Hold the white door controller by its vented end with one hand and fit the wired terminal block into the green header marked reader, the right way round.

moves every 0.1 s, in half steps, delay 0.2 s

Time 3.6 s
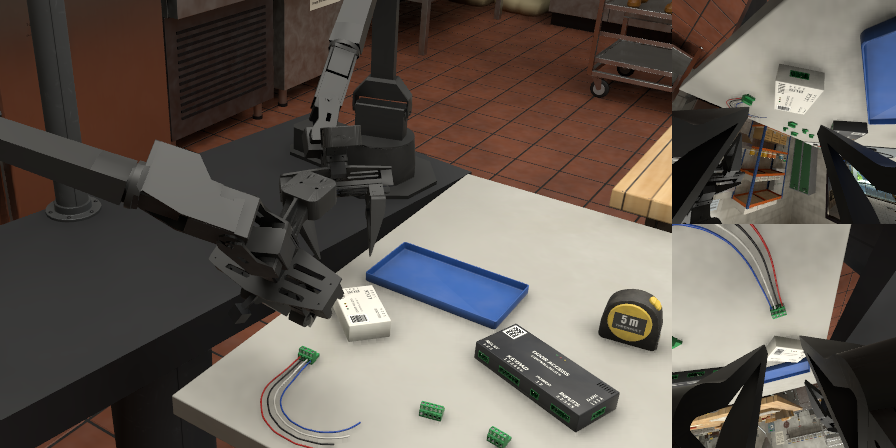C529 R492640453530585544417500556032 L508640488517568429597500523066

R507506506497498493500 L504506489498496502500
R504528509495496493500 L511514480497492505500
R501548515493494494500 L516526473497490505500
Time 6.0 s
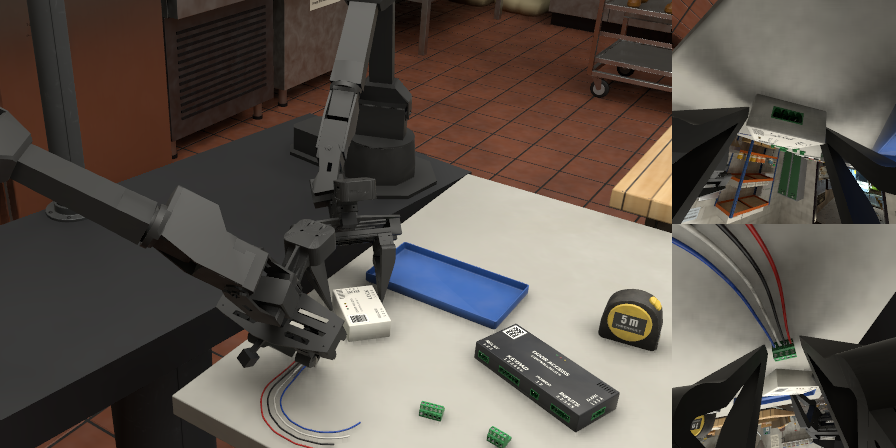C529 R493657457530585543415504553032 L513655481520569431595503530066

L498490491496500501490
L498490491498500502490
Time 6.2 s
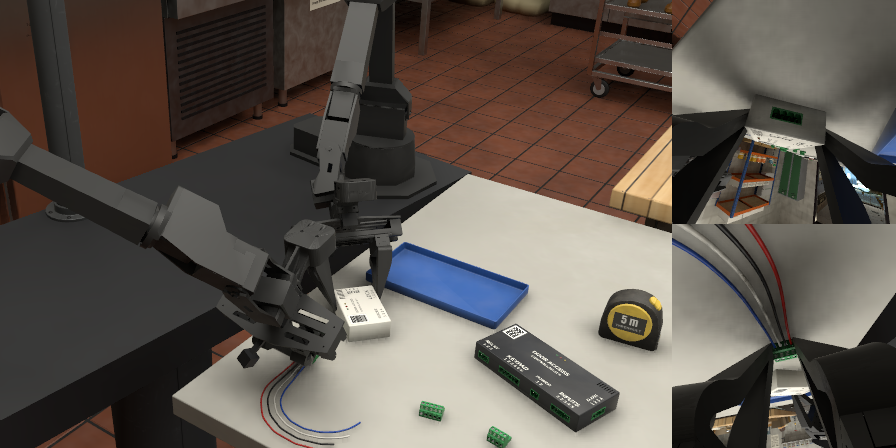C529 R493657456530585543415504553019 L513655481520569430595503530055

L498490491498500502490
hold
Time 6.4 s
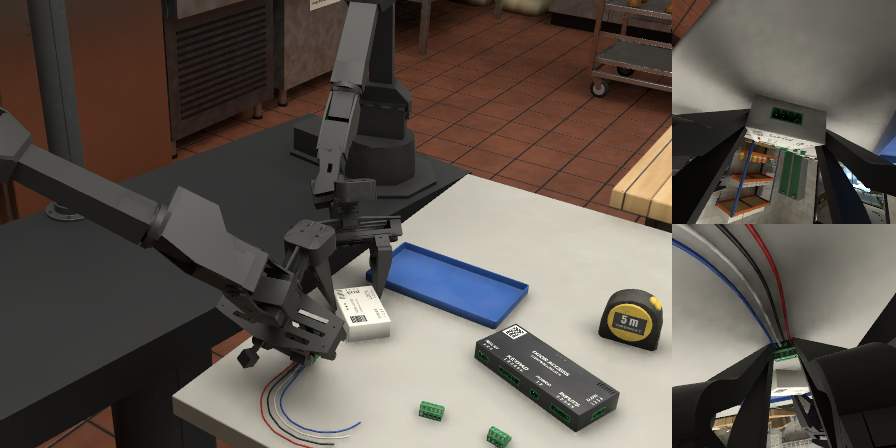C529 R493657456530585543415504553019 L513655481520569430595503530055

hold
hold
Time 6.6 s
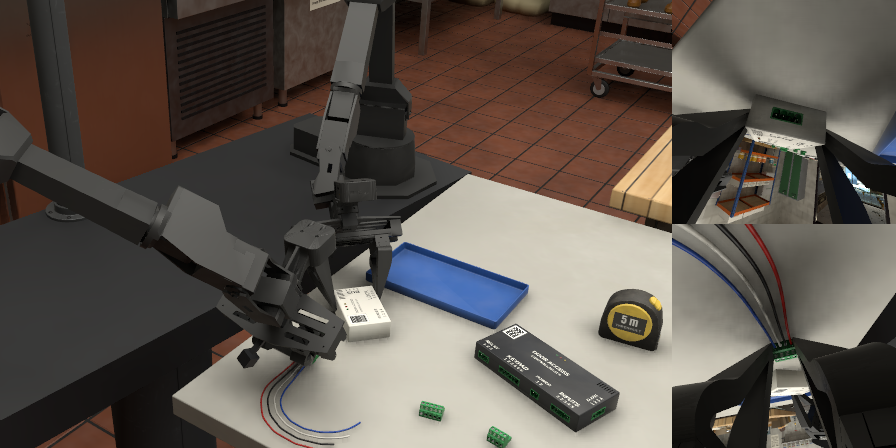C529 R493657456530585543415504553019 L513655481520569430595503530055

hold
L498466489
L498446489497502503500
L499430487499504506500
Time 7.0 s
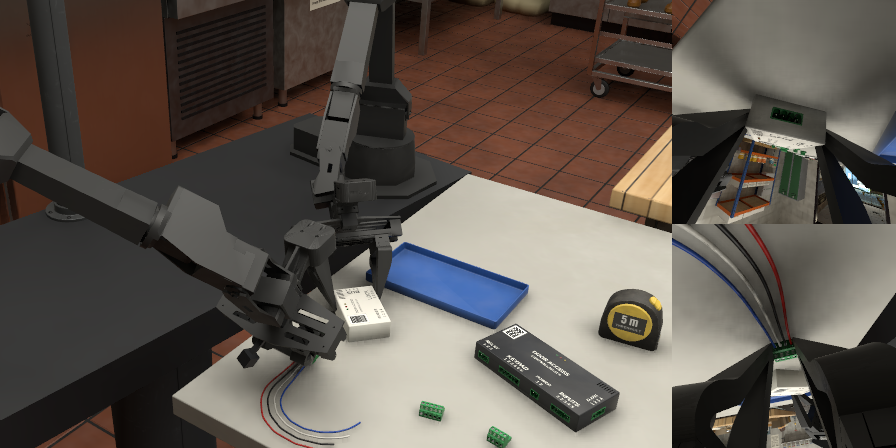C529 R493657456530585543415504553019 L513655481520569430595503530055

L499418485498506508500
L501414484502506511500
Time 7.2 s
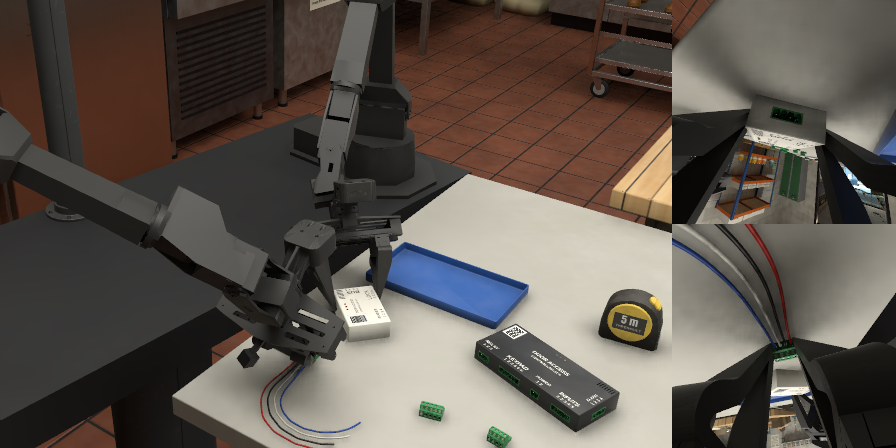C529 R493657456530585543415504553019 L513655481520570432596502530055

L503420486504508511500
L503428486510510510500
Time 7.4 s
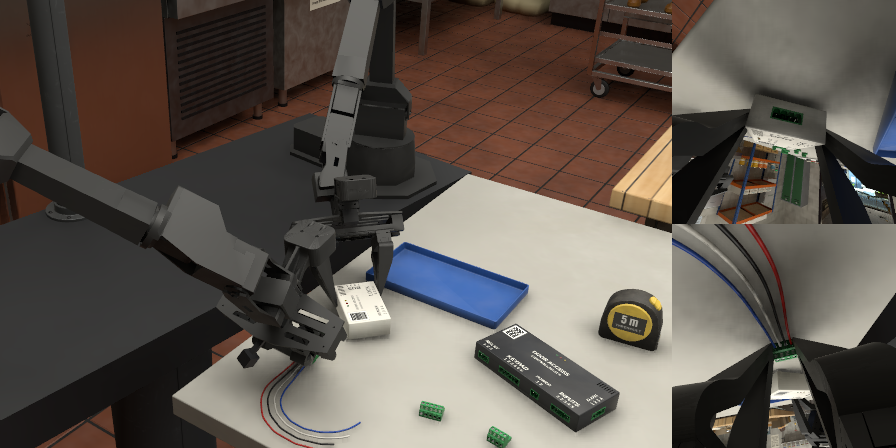C529 R493657456530585543415504553019 L513653481518573434596500527055

L503434488512512511500
L501444488516518510500
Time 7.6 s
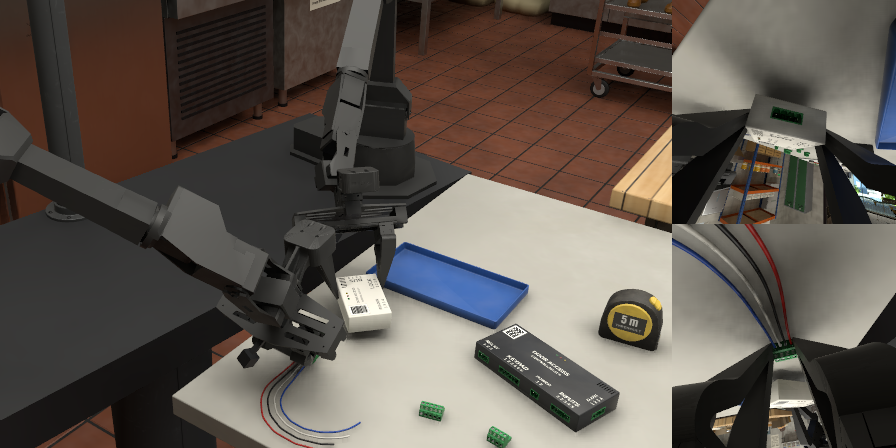C529 R493657456530585543415504553019 L513651481515576437597501524055

L500450490518526510500
L500442490510536508500
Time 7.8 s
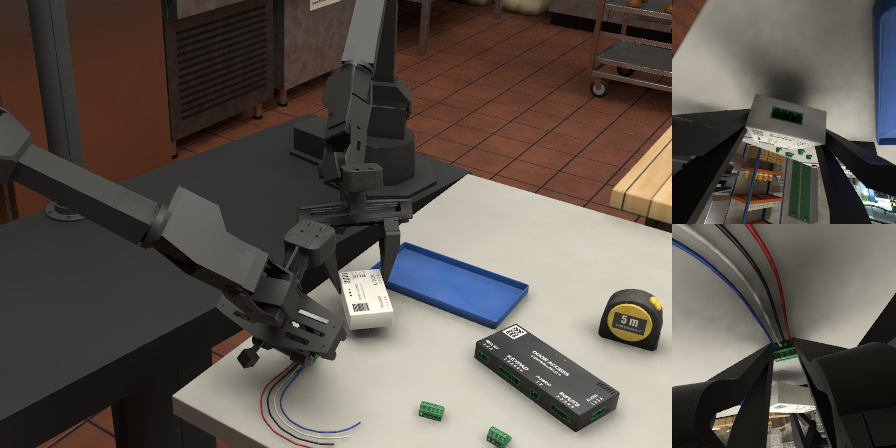C529 R493657456530585543415504553019 L514649481512580441598500520055

L500436490503546507500
L502440492495552505500
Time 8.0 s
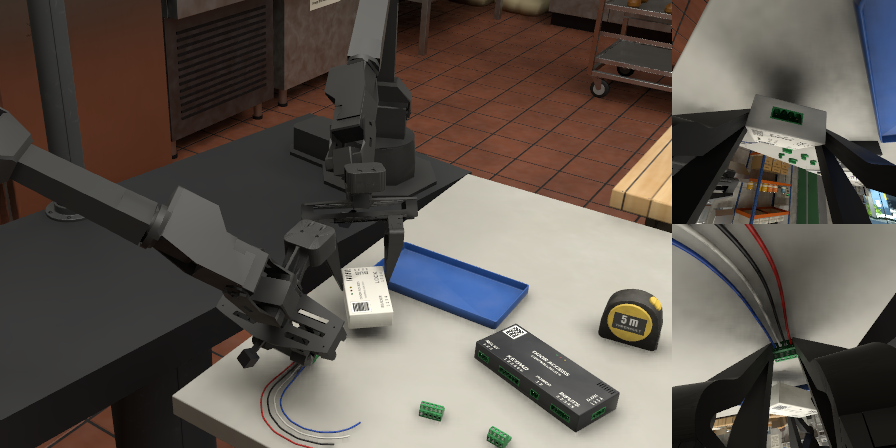C529 R493657456530585543415504553019 L514648481507584447599500513055

L503446495489554504500
L504454493485556505500
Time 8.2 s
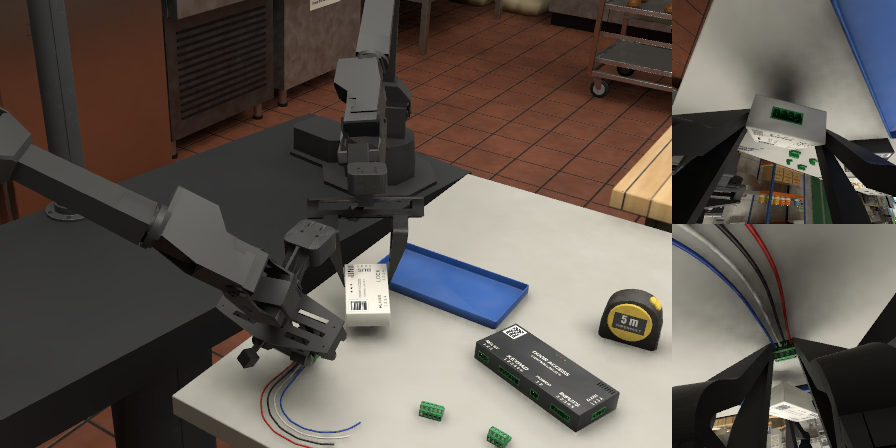C529 R493657456530585543415504553019 L514647482500587451600500501055

L503462488485558505500
L502470490484558507500
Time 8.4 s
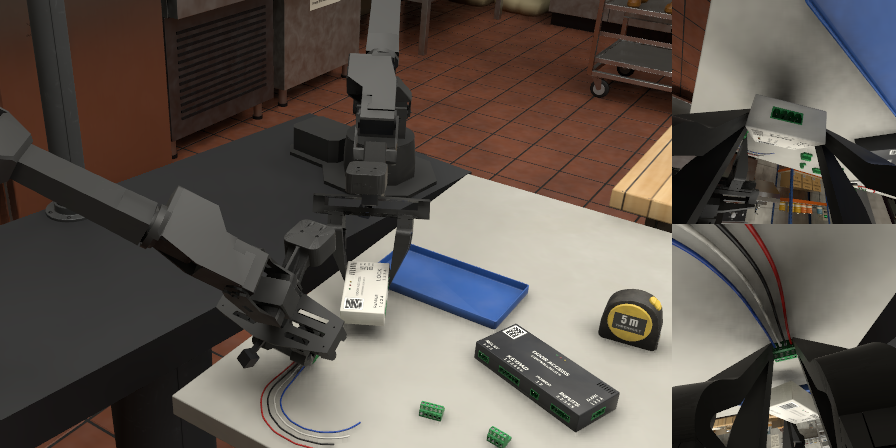C529 R493657456530585543415504553019 L514647482492588453599501485055

L502478490484560507500
L502484490484560509500
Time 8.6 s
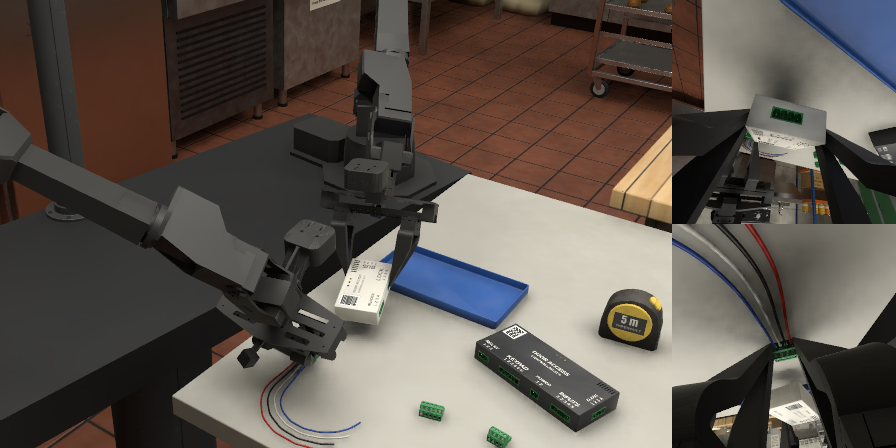C529 R493657457530585543415504553019 L514646482483587453595501468055

R503490505 L502488490485562511500
R508466510501498494500 L502486490485562513500
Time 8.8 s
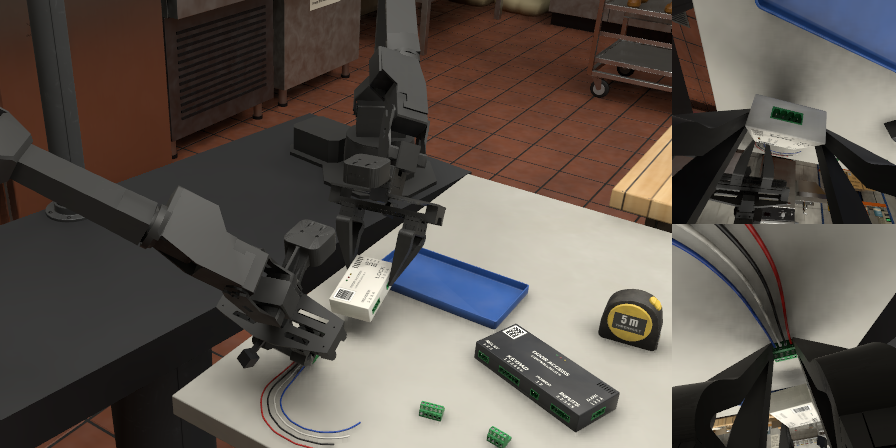C529 R493657457530585543415504553019 L514645482474585454588501452055

R511442517500496492500 L502484490485562513500
R512440537499492494500 L502484490484562515500
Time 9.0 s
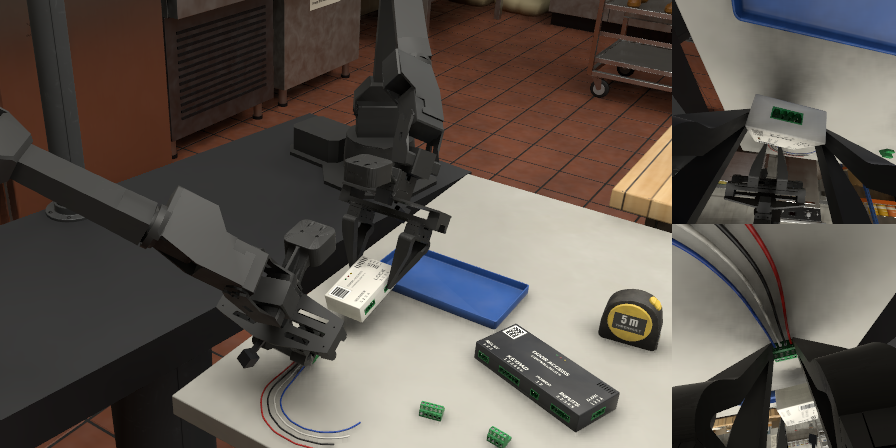C529 R493657457530585543415504553019 L513646482465583457578500437055

R512444556499488496500 L500484492486562515500
R514450567501484494500 L500484492488562516500
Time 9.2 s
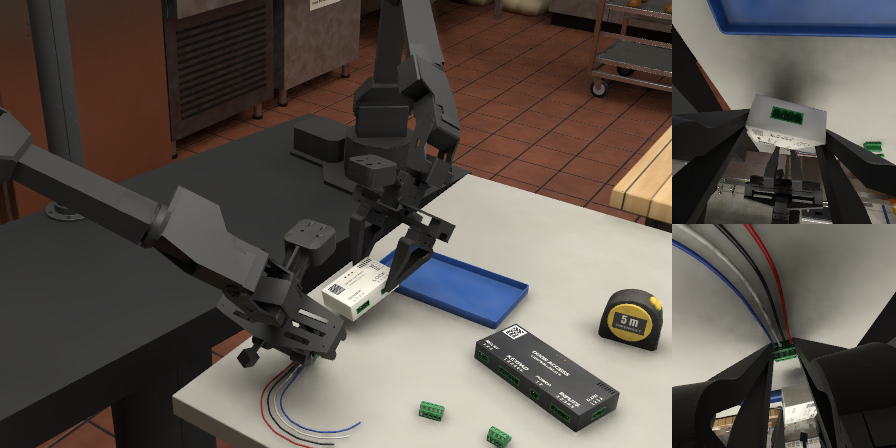C529 R493657457530585543415503553019 L513646482455581462566500425055

R512462566501484494500 L500484490488564516500
R507484553501488496500 L498486489490564516500
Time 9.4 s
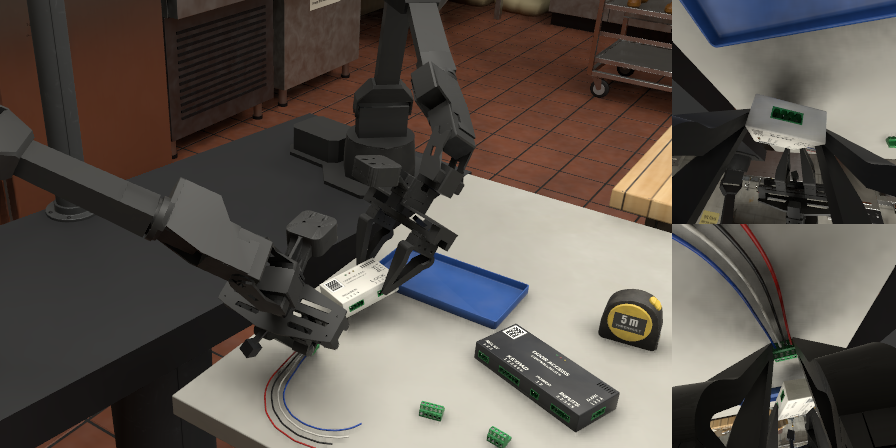C529 R493655460528586543414503551019 L513646482446578468552500414055

R502506537 L498488491490564516500
R501508523 L493490492493566515500
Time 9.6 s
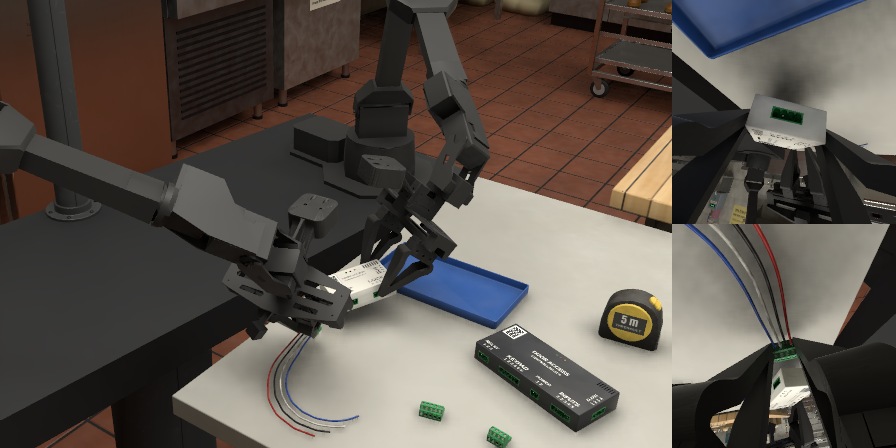C529 R494652465527585544412504547019 L513645482439575476536500407055

L493492494495566513500
L493498494496568509500
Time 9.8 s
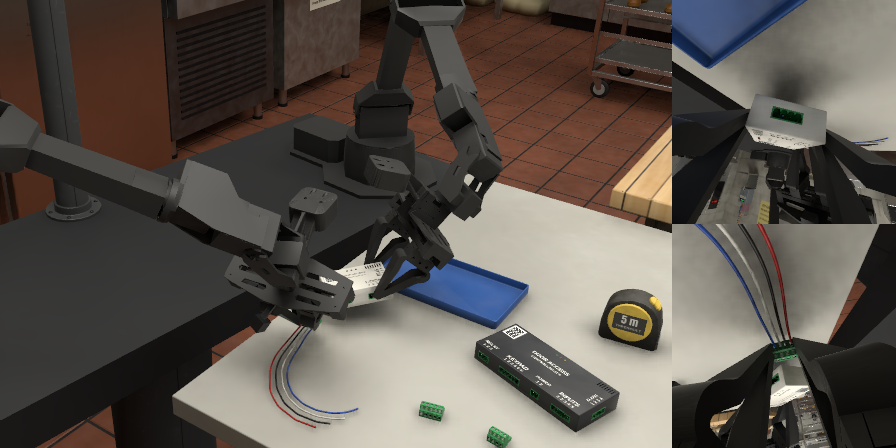C529 R494653468526586545411504545019 L513646482432572486519500402055

R505494505502500498500 L491506494497566505500
L489520494495560503500
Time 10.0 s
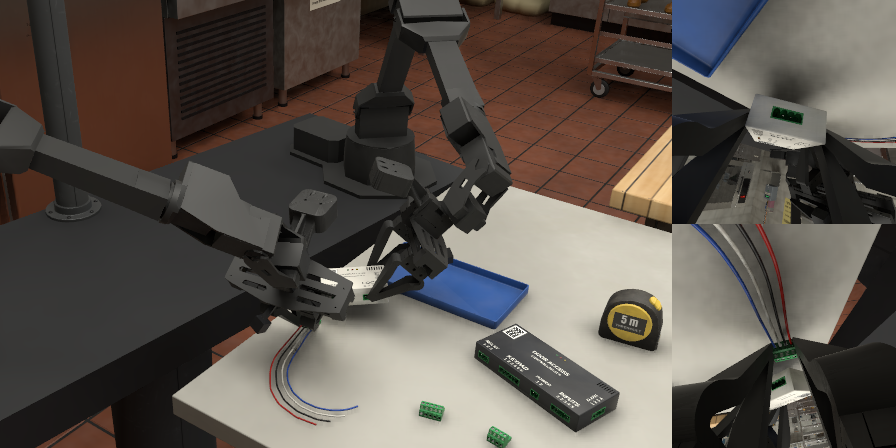C529 R494654469526586545410504544019 L512646482428569498502499400055

L491532494496550501500
L493536494496536501500
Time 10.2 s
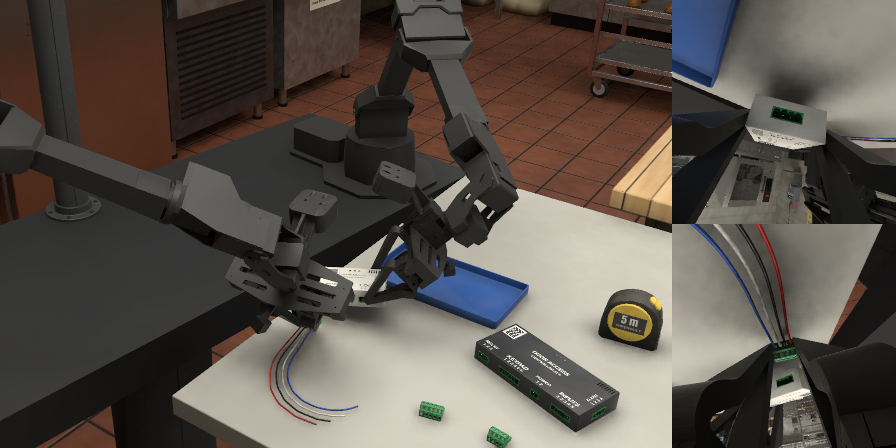C529 R494654469526586545410504544019 L512647482427568511484499401055

L495532493494522499500
L497518493
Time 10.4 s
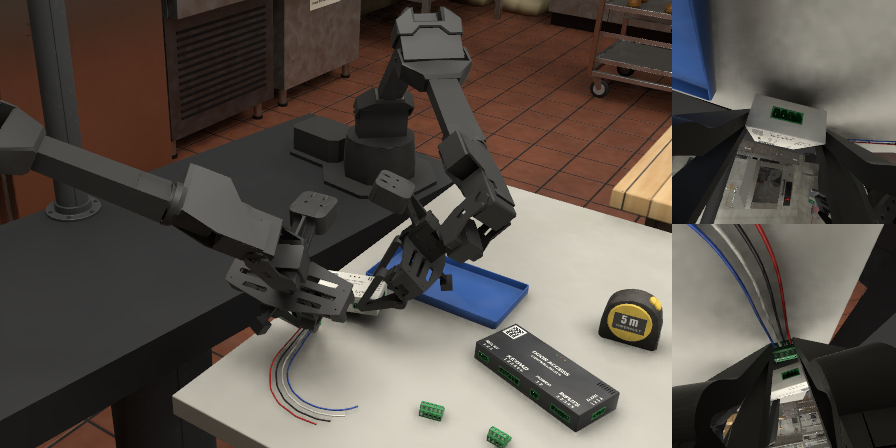C529 R494655469526586545410503544019 L511650482429567521470498405055

L497512493
hold
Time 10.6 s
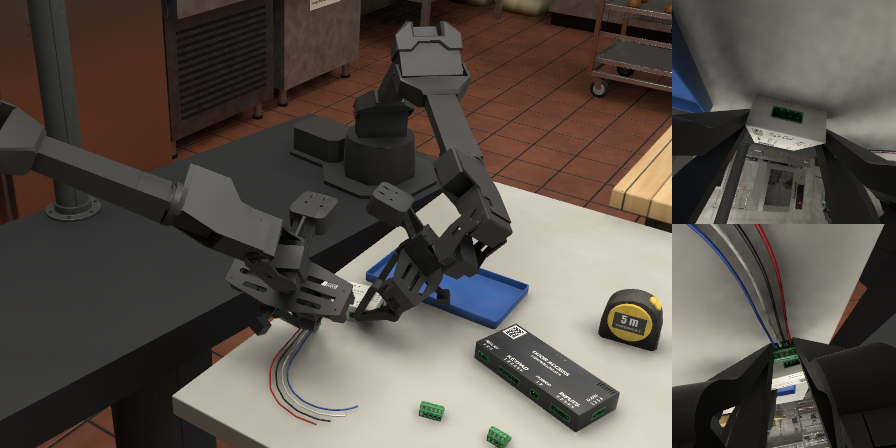C529 R494655469526586545410503544019 L511653481431567526463498407055

hold
hold
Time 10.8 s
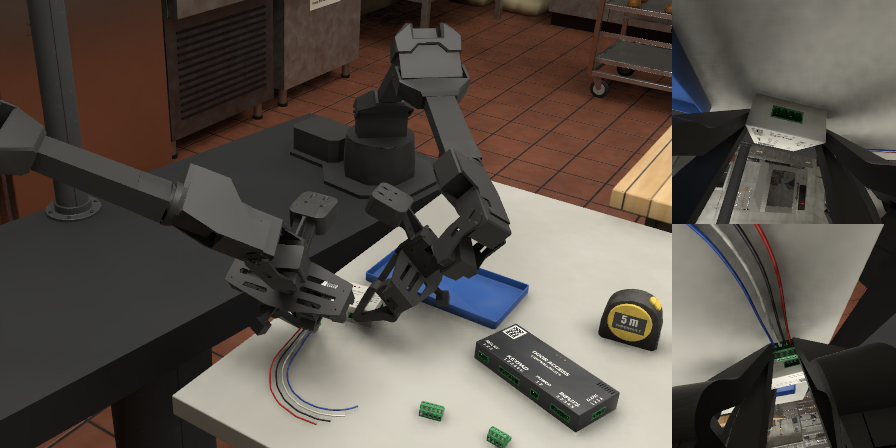C529 R494655469526586545411503544019 L511653481431568526462497407055

R510486508501492496500
R515486514499484496500
R520484521499484496500
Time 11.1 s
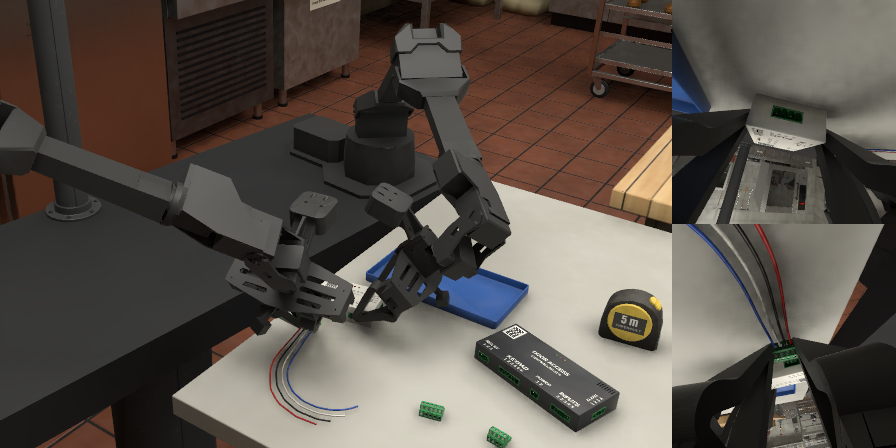C529 R494655469525586545410503544019 L511653481431568526462497407055

R521484525498488498500
R519486527
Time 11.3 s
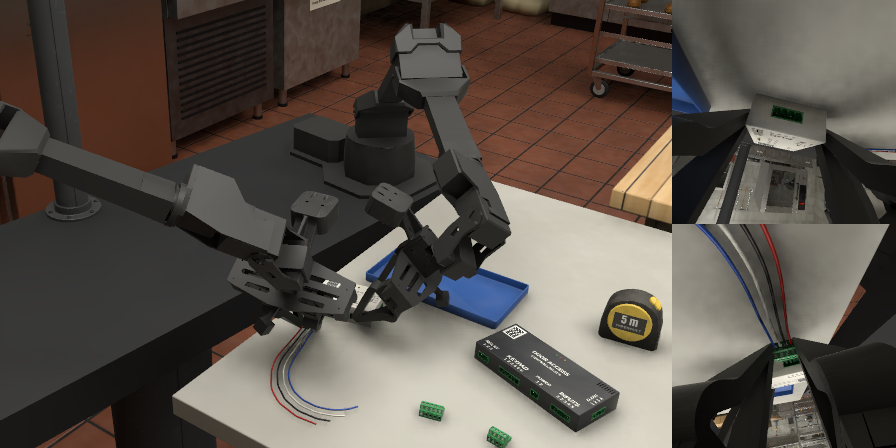C529 R494655470524586546409504541019 L511653481431568526462497407055

R515486524500496498500
hold
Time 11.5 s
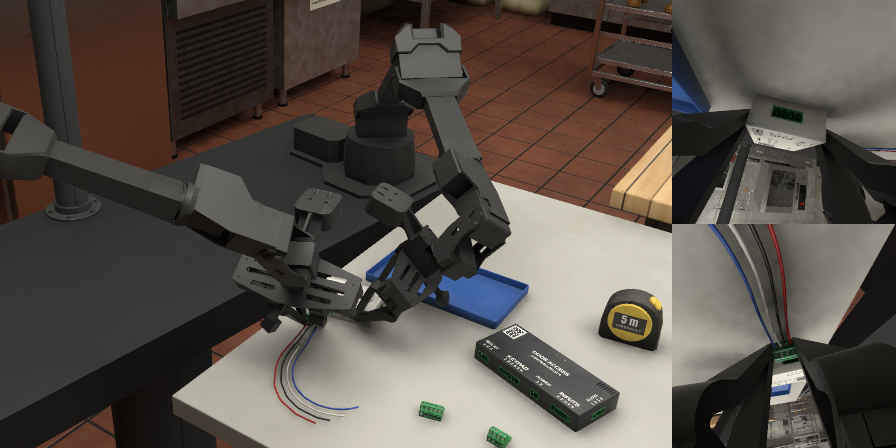C529 R496655472522586546408504538019 L511653481431568526462497407055

R510484512
hold
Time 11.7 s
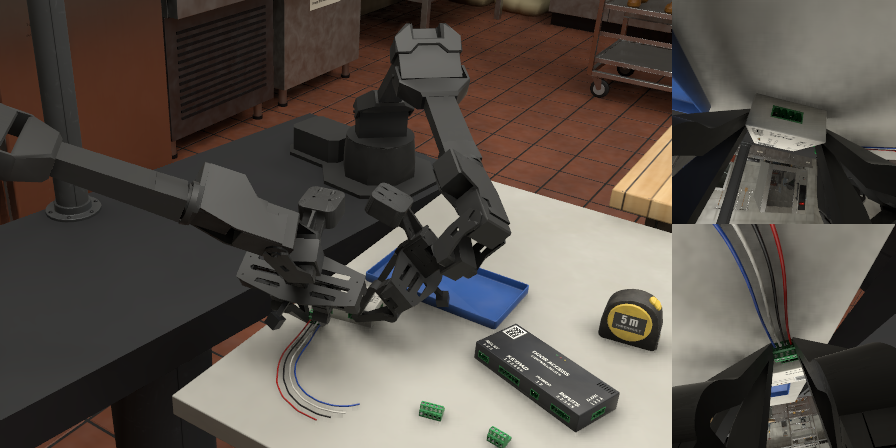C529 R496655473522586546407504537019 L511653481431568526462497407055

hold
hold
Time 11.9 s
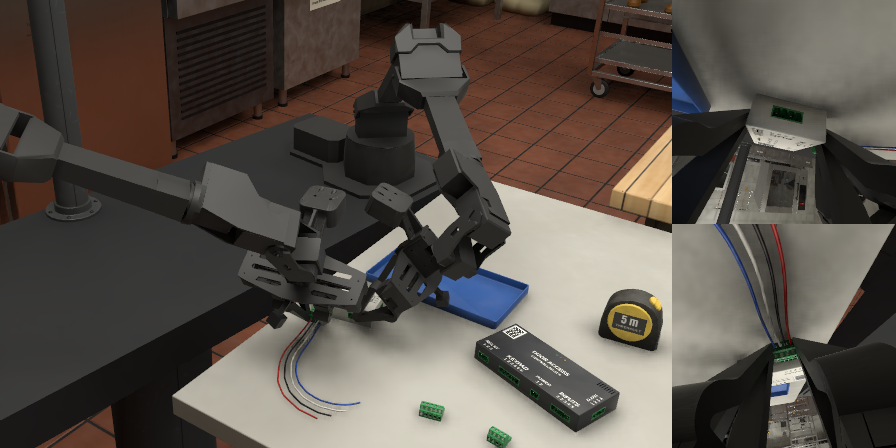C529 R497655474522586546407504537019 L511653481431568526462497407055

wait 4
R508486510
R509486516
R508486518502502498500
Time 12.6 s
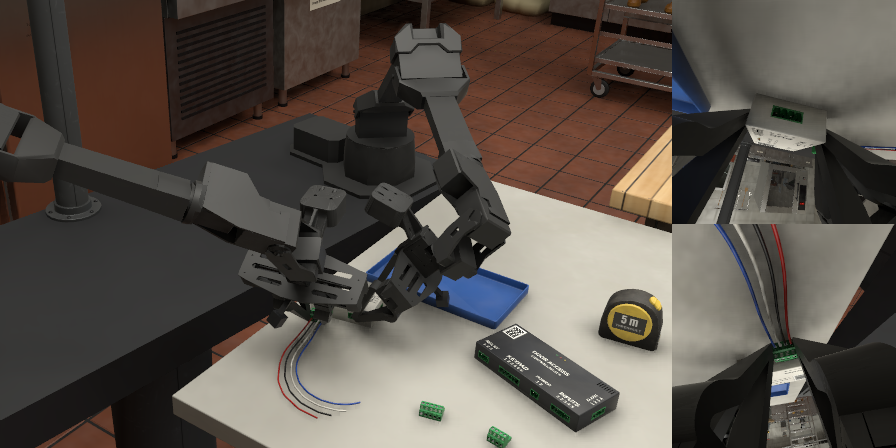C529 R497655474522586546407504537019 L511653481431568526462497407055

R508486518
R509486514
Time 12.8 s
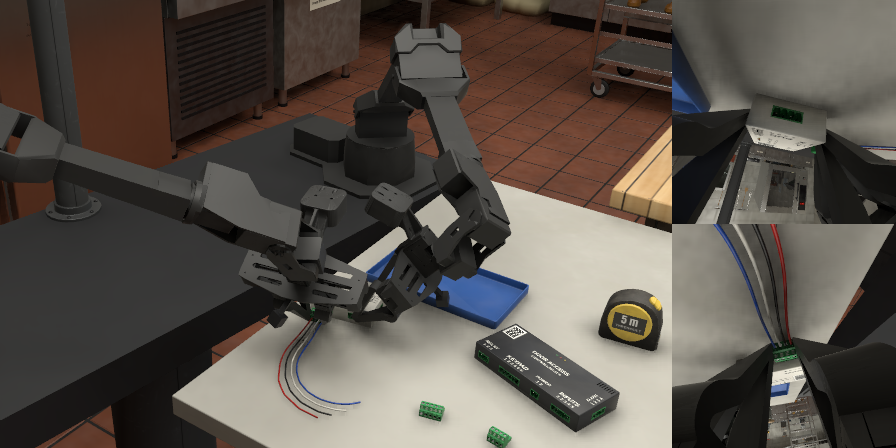C529 R497655474521586546407503537019 L511653481431568526462497407055

hold
R509486508
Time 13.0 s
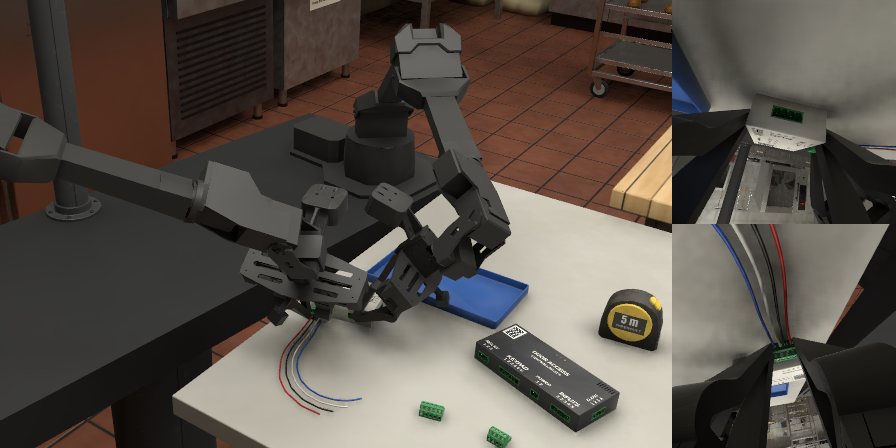C529 R497655475521586546407503538019 L511653481431568526462497407055

R509484508
R509484508
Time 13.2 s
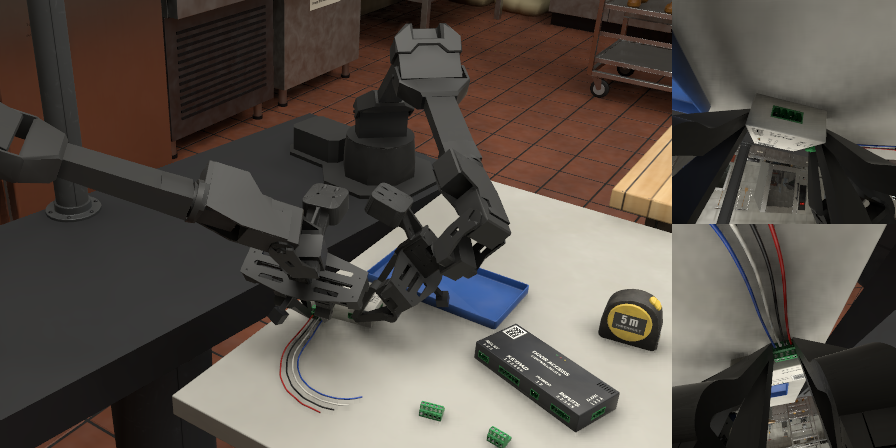C529 R497655476521586546407502538019 L511653481431568526462497407055

R508484510
hold
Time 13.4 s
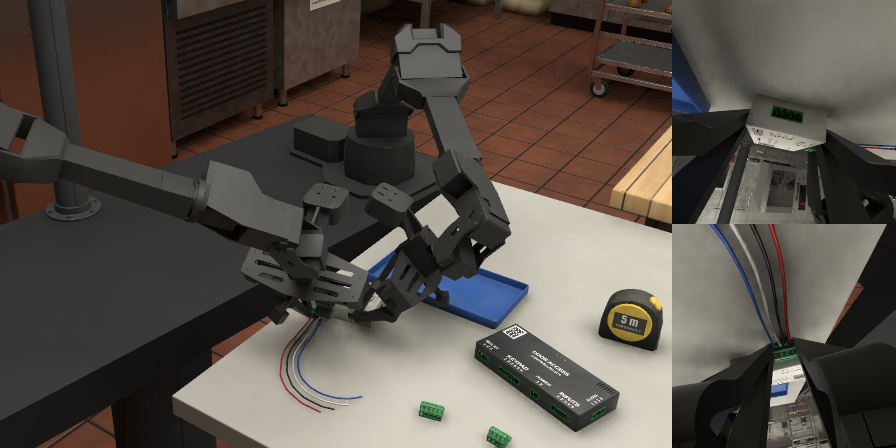C529 R497655476521586546407502538019 L511653481431568526462497407055

hold
R508484512 L497512495
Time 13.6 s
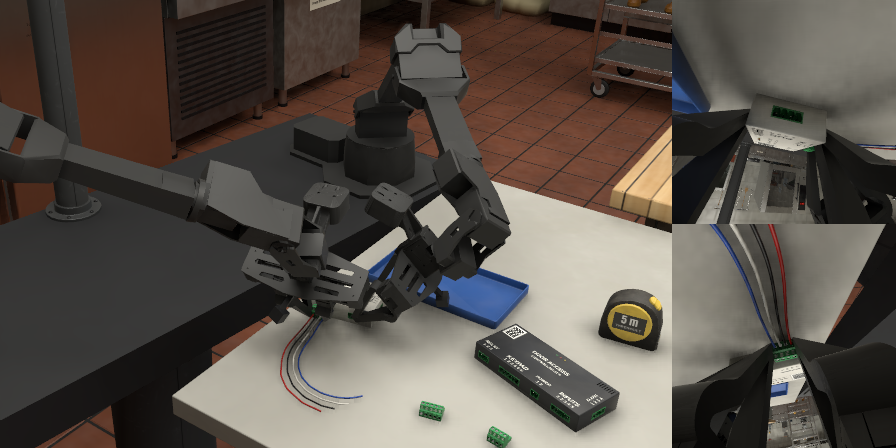C529 R497655476521586546407502538019 L511653481431568526462497407055

R506484518503498497500 L495510495
R505482526 L491510492496502499500
R503482533505498495500 L488508491496502501500
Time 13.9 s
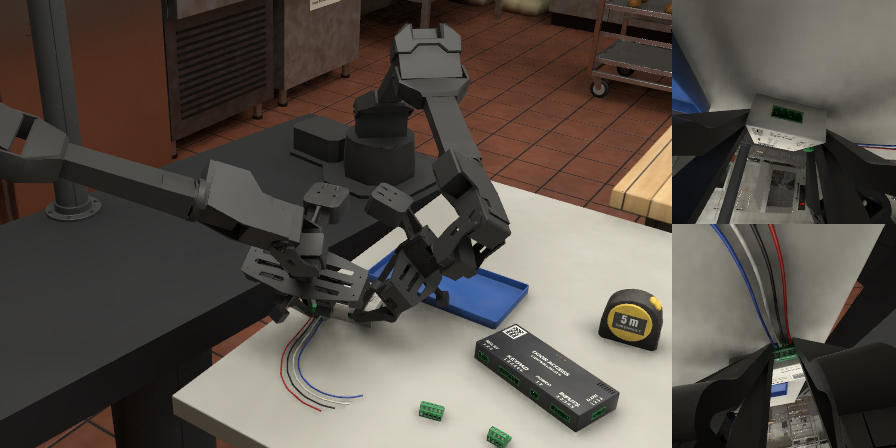C529 R497655477521586546407503538019 L511653481431568526462497407055

R501480541 L484508488
R498478549507496495500 L482506488
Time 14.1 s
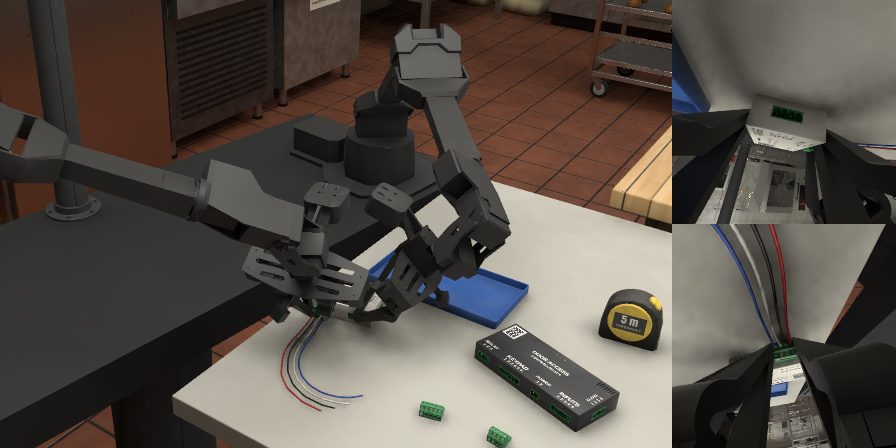C529 R497655477521586546407503538019 L511653481431568526462497407055

R497478553 L478506487493502503500
R496478556509494496500 L477506485493500503500
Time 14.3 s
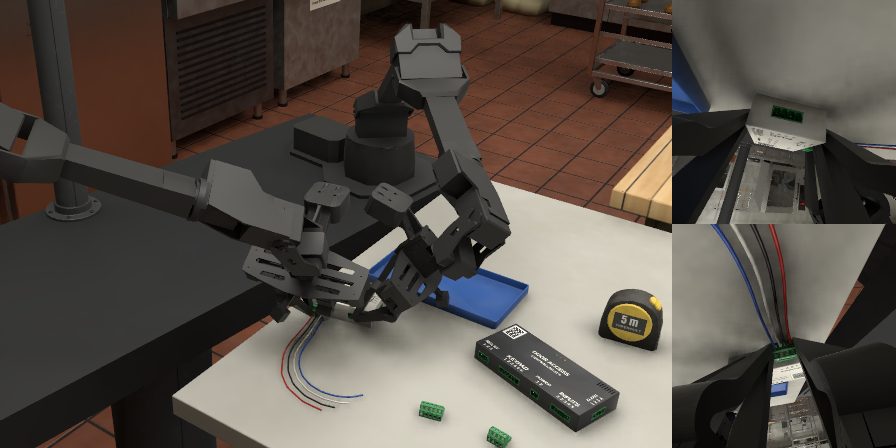C529 R497655477521586546407503538019 L511653481431568526462497407055

hold
R494478556
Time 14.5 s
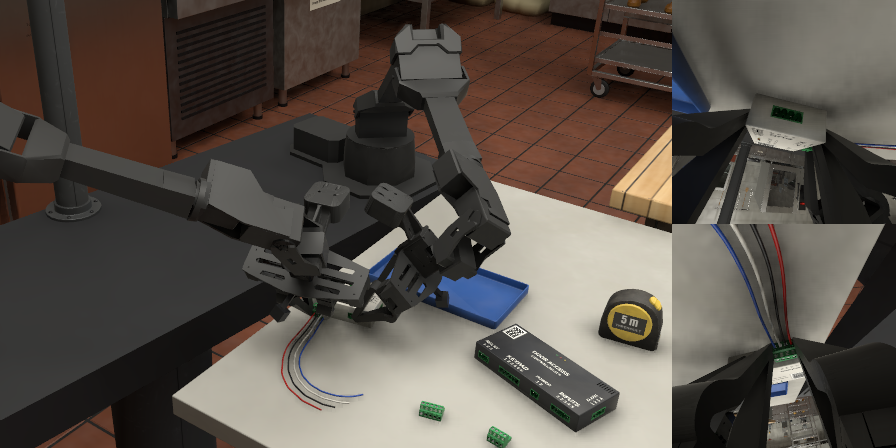C529 R497655477521586546408503538019 L511653481431567526462497408055

hold
hold
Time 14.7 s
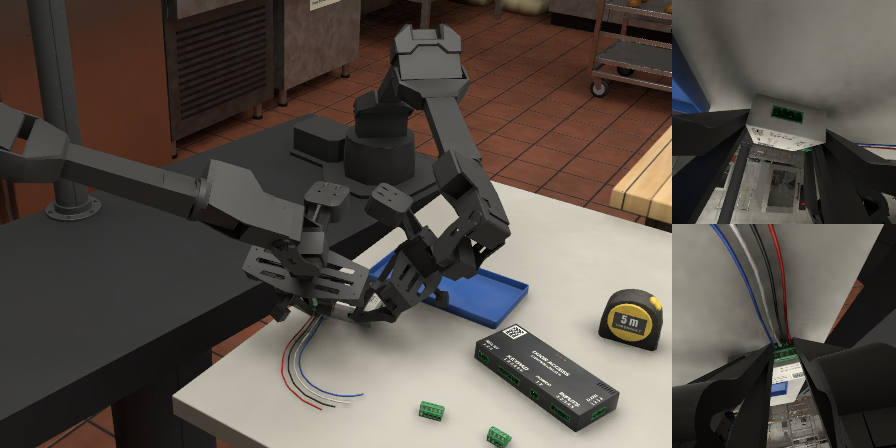C529 R497655477521586546407503538019 L511653481431567526462497408055

hold
hold
